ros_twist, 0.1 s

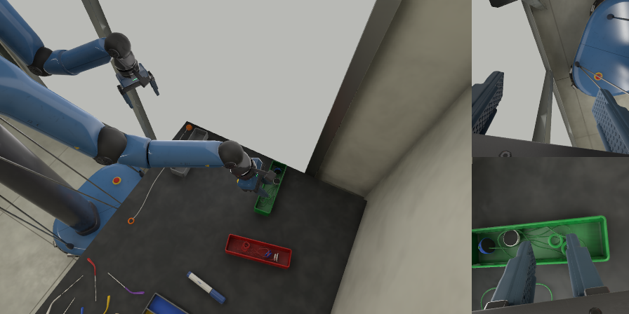R 610 -513 881, 41 -27 -87, -70 -70 -12, 34. L 383 -12 948, 5 -5 -100, -99 -9 -5, 94. Camera 340 -829 1750, 24 46 -86, 88 -47 -1

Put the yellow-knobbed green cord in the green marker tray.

right_twist: {linear: {x: -0.009, y: 0.212, z: 0.056}, angular: {x: -0.09, y: 0.01, z: 0.12}}
right_gripper: {position: 0.034}
left_twist: {linear: {x: 0.000, y: 0.000, z: 0.000}, angular: {x: 0.00, y: 0.00, z: 0.00}}
left_gripper: {position: 0.094}
